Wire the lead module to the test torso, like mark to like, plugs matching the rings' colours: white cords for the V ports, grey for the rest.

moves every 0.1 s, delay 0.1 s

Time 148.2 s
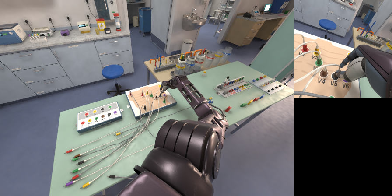C548 R525640389471596496486500599002t512529604i513550605m505537562r492534555l482533550e565602305 E444548

R497500499502500490500t500504500i500495500
R499501499t500504500i501495499
R499504499t500504500i501494499
R499507499t500505500
R499510499t500504500i500498500
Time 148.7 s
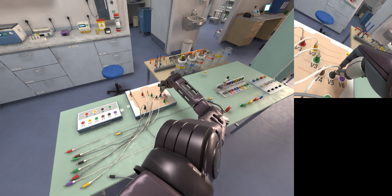C548 R524640389486599498486500599000t513532605i514545606m505537562r492534555l482533550e565600307 E444548

R500514499t501513495i502488495m500500499r500500499l500500499
R500517500t502523490i504477489m500500497r500500497l500500498
R500518500t504527487i506472485
R501514499t503524490i505475488m500500497l500500498
R501513499498500499500t502518493i503480492m500500497r500500498l500500498
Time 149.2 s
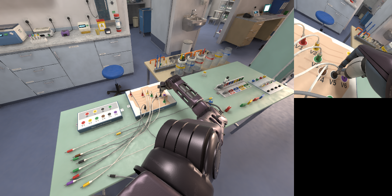C548 R524643390486599499486499599000t512534605i514545606m505537560r492534553l482533548e565602308 E444548

Rt502511496i502486495r500500498
Rt502509497i502489496r500501498
Rm500500501r500501500
hold
Rt501511497i501489496
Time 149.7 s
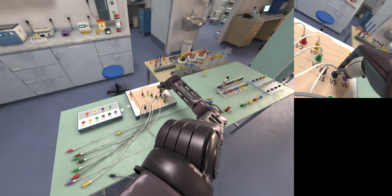C548 R524643390486599499486499599000t512534605i514544606m506537557r492534551l482533546e565602308 E444548

Rt501512496i501488495
Rt501514496i502486495
R502509499t502515495i503485494m500500499
R502504499i503484494r500500499
R502503500t502512496i503486495r499500500
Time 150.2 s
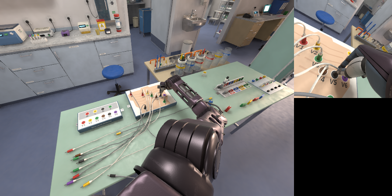C548 R524643390486599499486499599000t512535605i514545606m505537558r492535551l482533546e565602308 E444548

R501503500t501502498i501496498m500500502r500500502l500500501
Rt500493499i499506499m500500505r500499504
Rt498491499i496509499r500499504
Rt499490500i497511498l500500501
Ri497508499l500500501
